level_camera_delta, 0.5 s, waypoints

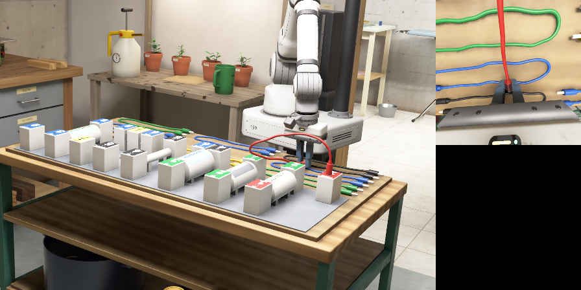R 275 531 1712, 7 99 10, -84 0 54, 14. Base. Camera 1424, 2 28 96, 100 -6 0

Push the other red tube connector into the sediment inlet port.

R500482498497499501486 B500500500
